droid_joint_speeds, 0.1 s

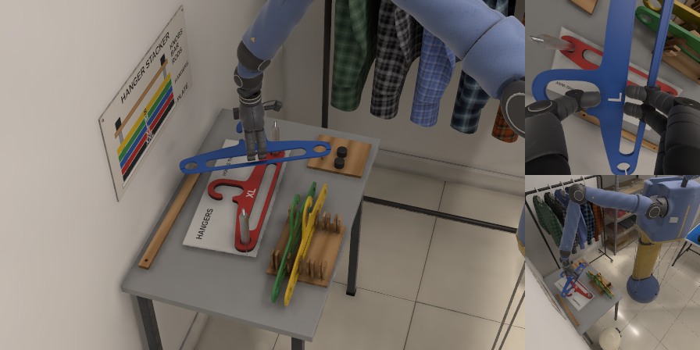R joints 2 110 -76 89 -16 20 31, 177 -999 958, -2 0 -100, 54 84 -1, 35, tips 0 -29 159, 15 28 160, -15 28 160. Torso joints 928. Base. Camera 1211 302 2504, -45 -55 -71, -75 66 -3

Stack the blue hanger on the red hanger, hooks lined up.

[-0.27, 0.02, 0.21, 0.02, 0.12, 0.00, -1.22, 0.87, 0.000, 0.000, 0.000, 0.000, 0.000, 0.000, 0.000, 0.000, 0.000, 0.000, 0.000, 0.000, 0.00]
